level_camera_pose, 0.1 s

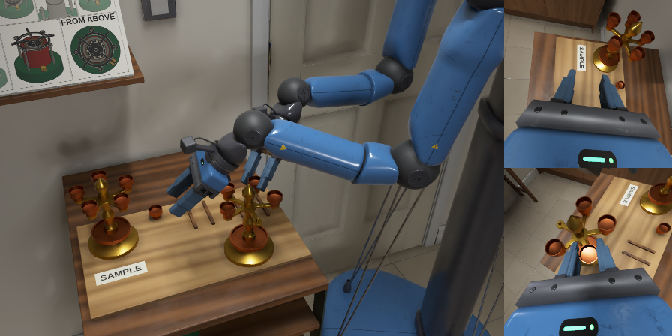R 6 679 885, -41 64 -65, -85 0 53, 32. L -154 657 794, -70 71 -9, -22 -10 97, 45. Base. Camera 845, 0 59 81, 100 0 0
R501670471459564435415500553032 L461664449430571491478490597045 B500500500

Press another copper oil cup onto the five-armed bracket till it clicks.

R501669471460564435415500552022 L462664449
